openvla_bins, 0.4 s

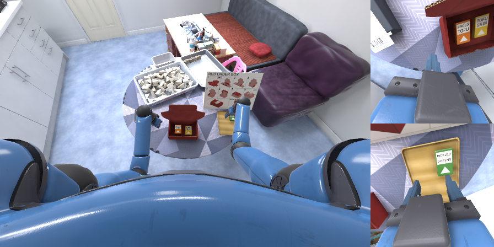R 350 -56 952, 1 30 95, 100 0 -1, 64. L -185 17 841, 11 33 94, 90 36 -23, 0. Base. Head 0 62. Camera 897, 0 -47 -88

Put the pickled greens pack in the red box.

158 113 143 128 128 128 175 128 128 128 128 128 128 1 128 128 128 128 128
